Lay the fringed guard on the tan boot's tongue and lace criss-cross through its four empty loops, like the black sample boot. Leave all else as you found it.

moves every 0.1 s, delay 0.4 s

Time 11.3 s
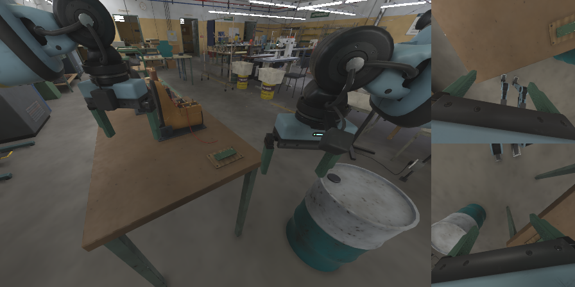C537 R544561306500600500400500508110e611517271 L451550326500600500600500492110e391513281

hold
R500498500 L500498500
R500493500e500506504 L500493500e500505504
R500487500e499507506 L500486500e500505507
R500482500e499501505 L500482500e501499506
R500477500501500500500e497494503 L500477499501500500500e502493504
R500472500e496491503 L500472499e504491504
R500472499e496489502 L500472500e505488503
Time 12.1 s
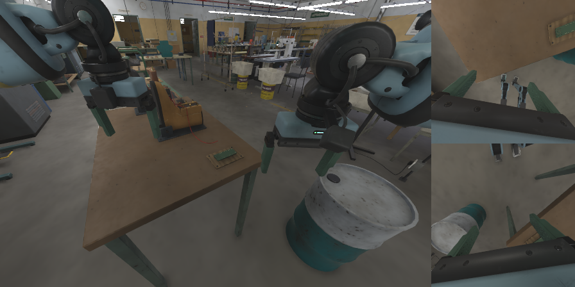C537 R544560306500600500400500508110e611519272 L451549327500600500600500492110e391515282

R500478500e497488501 L500478500e504486502
R500479500e497486500 L500479500e503485501
R499477500e497483499 L500477500e503483500
R500477500e497483499 L500478500e503483499
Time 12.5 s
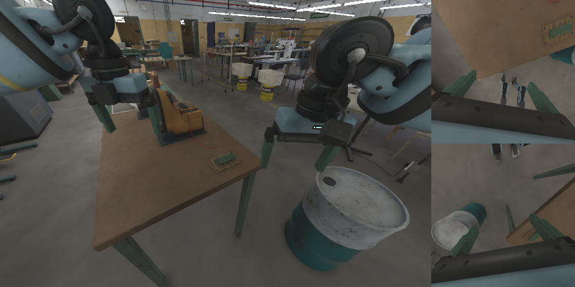C537 R544559309500600501400500508110e610528277 L451547329500600501600500492110e392523287

R500481500e498486499 L500482500e502486499
R500481500e498485498 L500481499e502484499
R500478500501500500500e498482497 L500477500e503481498
R500478499e497482497 L500478500501500500500e503481498
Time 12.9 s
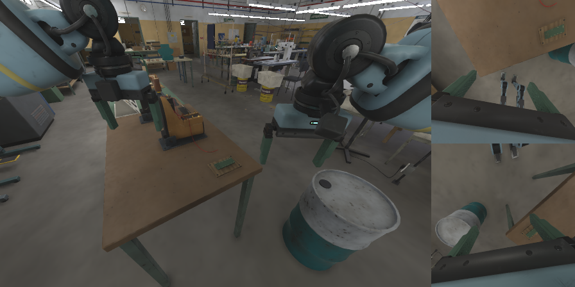C537 R544559312500600501400500508110e609531279 L451547332500600501600500492110e394526290

R500481499e497483496 L500480499e503482497
R500480500e497481495 L500479499e503480496
R500479501e496481495 L500479500e505480496
R500481500e495483495 L500482501e505482496
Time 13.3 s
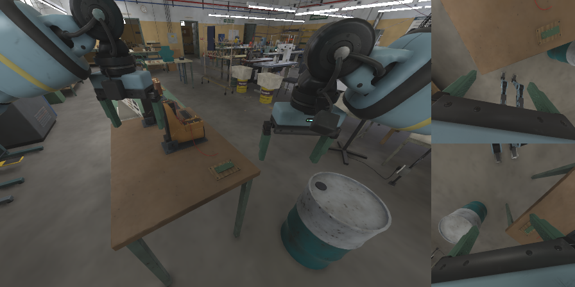C537 R545559315500600501400500508110e608532282 L452547335500600501600500492110e396527292

R500486500499500500500e496486494 L500487501499500500500e505485495
R500493501e496490494 Le504489495
R500501502499500500500e497498497 L500501502499500500500
L500504502
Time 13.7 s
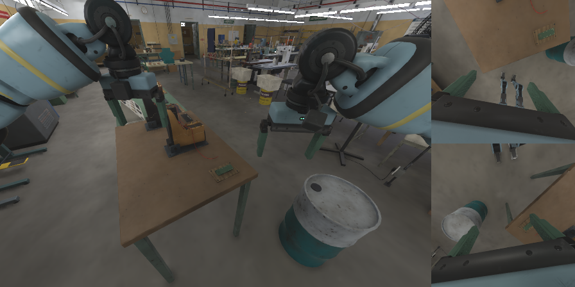C537 R545561321500600502400500508110e607537286 L452549341500600502600500492110e398531297

L500502501499500501500
hold
R500497499500500500500
R500499499501501501500 L499500499
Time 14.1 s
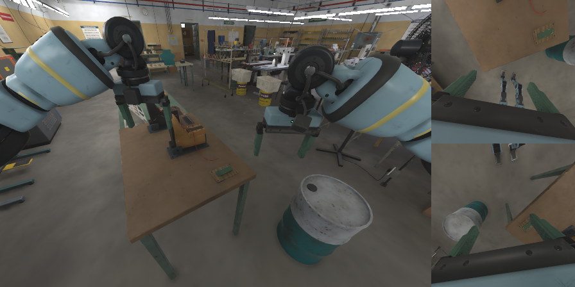C537 R546567327500600500400500508110e606540290 L452556348500600500600500492110e400534301

R499504500506508508500e517499489 L496511499501501500500e492500495
R498510500511516517500e533506478 L493523499502502501500e484499491
R498513499512520522500 L492528498e482497489
R498514499511522523500 L492529497501501501500e484498490
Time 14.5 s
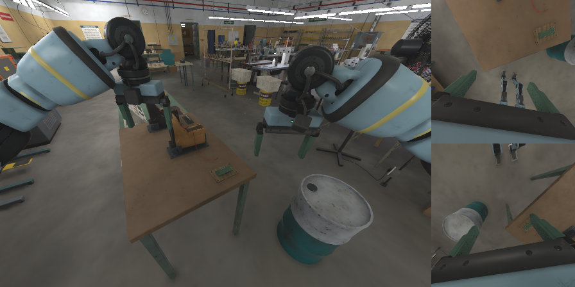C537 R545567327500600500400500508110e606540290 L452555347499600500600501492110e400534301

R497512500508523524500e530530472 L491528498501501500500e485503491
R497512500506523525500 L490530499501501500500
R497514500503522525500 L490531499
R497514500501522525500 L491530498
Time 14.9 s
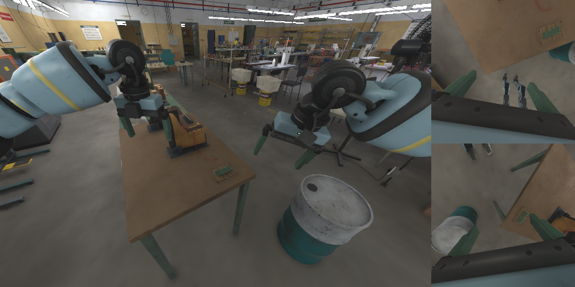C537 R545571327478596517408474529110e617544282 L450565347498600501600502490110e395533298

R497514500499522525500 L491530498
R498514500497521525500 L491529498500500499500
R498514500495520526500 L491527499
R497514500494519527500 L492526499499499499500
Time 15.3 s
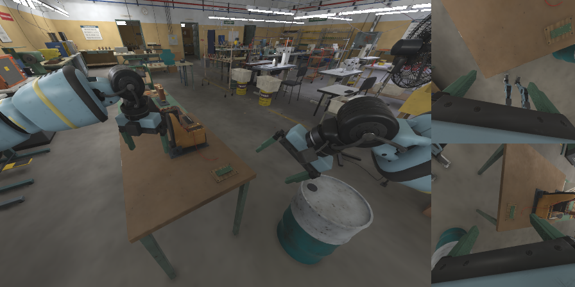C537 R543577327455582536438443553110e628556270 L446578346498600503599502489110e390537295

R497513500494518527500 L493524499
R498514500493518528500 L494522499
R498513500491517528500 L494520499500499500500
R497513500491515528500 L494518499
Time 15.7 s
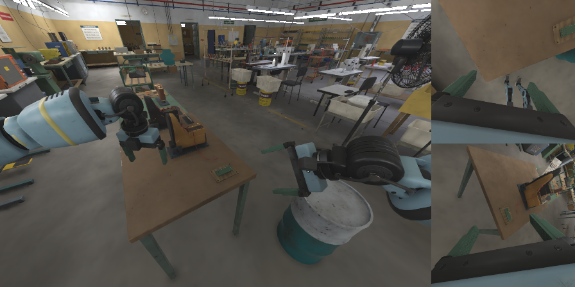C537 R542584327441564549482430570110e635564258 L442591346499600502599501489110e385543293

R497513500491514528500e499523481 L495515499500499499500
R498514499490514529500 L496513499
R498512500491513530500 L496511499
R497512500491513530500 L497509499499500500500
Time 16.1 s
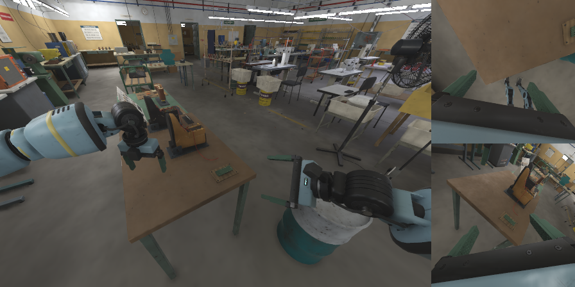C537 R541590327433544559529441576110e638572248 L439600345499600501600501491110e383548291

R498513500491512528500e470558469 L498508500499499500500
R500512501492511525500e465554467 L499505500
R501508501495507516500e474534477 L499503500
R500503500498503506500e489513491
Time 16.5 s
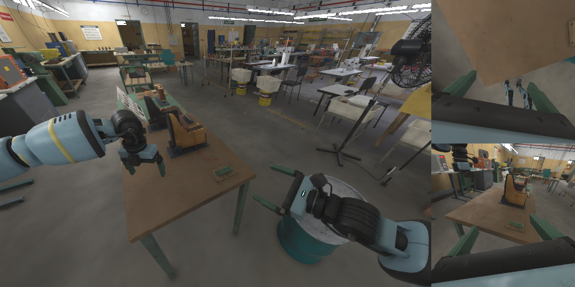C537 R540594327431525568560467573110e635586239 L438605345500600501600500492110e382550290

hold
R500501500500500500500 L500500500
R500499500
hold
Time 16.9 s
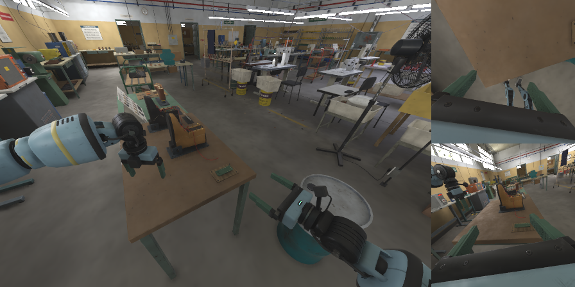C537 R539599327435509576576500565110e624606227 L437608345500600501600500493110e382551290

hold
B500500498
B500500493
B500500484
B500500474
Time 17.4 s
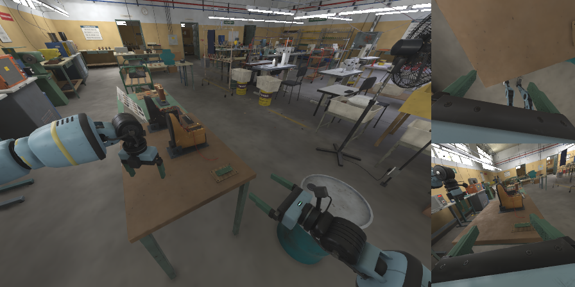C537 R539599327436509576576500565110e623607226 L437608345500600501600500492110e382551290

B500500465
B500500457
B500500448
B500500441
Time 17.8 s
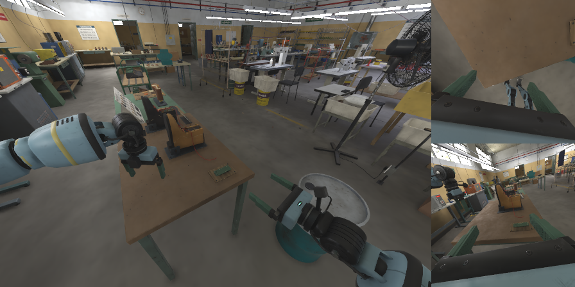C537 R539599327436509576576500565110e623607225 L437608345500600500600500492110e382551291

B500500436
B500500431
B500500426
B500500422
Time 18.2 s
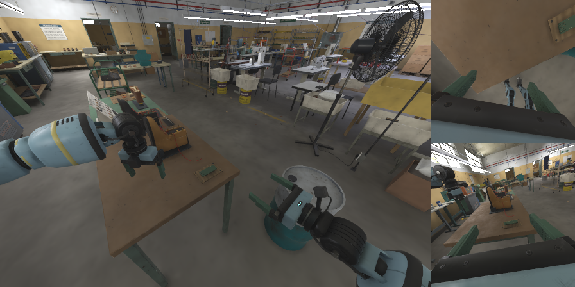C537 R539599327436509576576500565110e623606226 L437608345500600500600500492110e382551290

B500500420
B500500418
B500500419
B500500419
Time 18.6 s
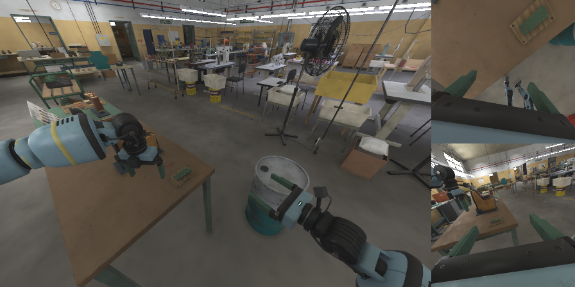C537 R539599327436509576576500565110e623606226 L437608345500600500600500492110e382551290

B500500420
B500500423
B500500428
B500500432
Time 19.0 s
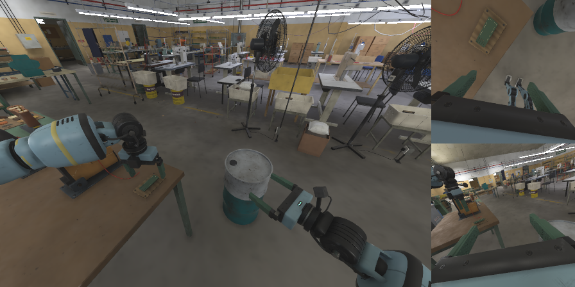C537 R539599327435509576576500565110e623606226 L437608345500600500600500492110e382551290

B500500438
B500500445
B500500452
B500500460
